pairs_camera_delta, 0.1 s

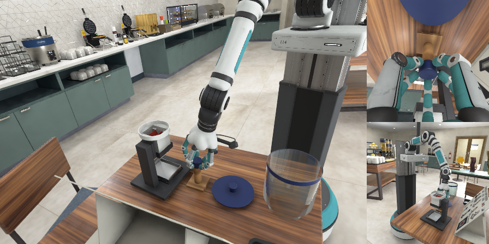R 48 137 746, -16 81 56, -94 3 -33, 39, tips 0 -27 146, 26 -8 146, 17 24 146, -15 21 147, -26 -8 147. Base. Camera 1347, -10 -87 -48

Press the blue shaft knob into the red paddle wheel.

grip=-7 thumb thumb_x=+0 thumb_y=+4 thumb_z=+0 index index_x=-4 index_y=+1 index_z=+0 middle middle_x=-1 middle_y=-2 middle_z=+0 ring ring_x=+2 ring_y=-3 ring_z=+0 little little_x=+5 little_y=+2 little_z=+0 | base forward=+0 left=+0 turn_left=+0.0
